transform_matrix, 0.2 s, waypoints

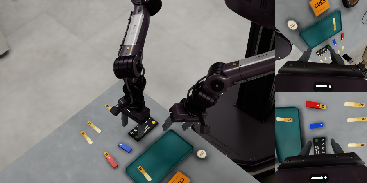R 650 -127 43, 19 4 -98, -2 -100 -4, 66. L 596 26 136, 24 -36 -90, 76 -51 41, 66. Camera 1272 549 1437, -43 -44 -79, -65 75 -6
right matrix: 0.981 -0.016 0.191 0.650 -0.023 -0.999 0.037 -0.127 0.190 -0.041 -0.981 0.043; gripper: 0.066
left matrix: 0.601 0.761 0.244 0.596 0.786 -0.505 -0.357 0.026 -0.149 0.406 -0.902 0.136; gripper: 0.066

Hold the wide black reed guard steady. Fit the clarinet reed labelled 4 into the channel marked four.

right matrix: 0.979 0.131 0.159 0.634 0.112 -0.986 0.122 -0.166 0.173 -0.102 -0.980 0.061; gripper: 0.026
left matrix: 0.647 0.710 0.276 0.594 0.758 -0.562 -0.331 0.022 -0.080 0.424 -0.902 0.134
